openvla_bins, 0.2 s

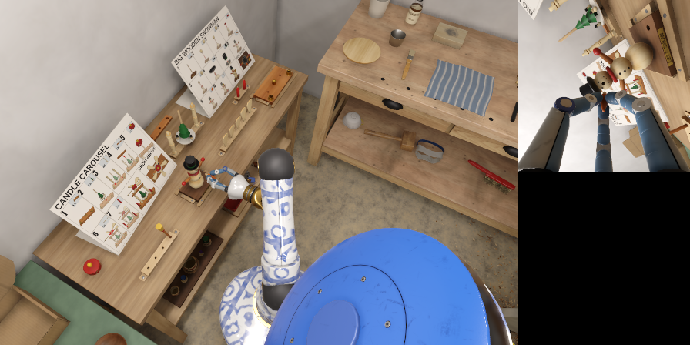R -168 15 1306, -86 -35 37, -39 92 -3, 6, tips 0 -11 146, 10 6 146, -10 5 146. Base. Camera 1281, 0 -51 -86

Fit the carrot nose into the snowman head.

120 124 132 128 128 128 0 128 128 128 129 128 128 128 129 128 128 128 128
